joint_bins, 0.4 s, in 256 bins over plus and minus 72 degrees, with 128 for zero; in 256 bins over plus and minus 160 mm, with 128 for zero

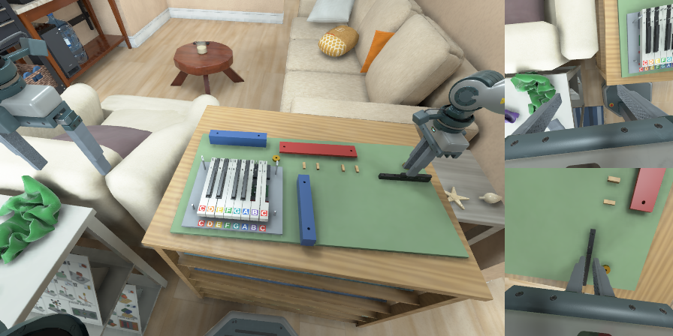R joints 106 57 -123 96 -83 70 125, 603 -422 62, 0 0 -100, 100 1 0, 18. L joints 116 78 -97 133 -74 100 -125, 395 399 236, 0 0 -100, 0 -100 0, 128. Torso joints 666. Base. Camera 131 7 586, 64 6 -77, 9 -100 0

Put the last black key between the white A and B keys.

125 127 128 127 126 125 129 35 128 128 128 128 128 128 128 255 128 128 128 128
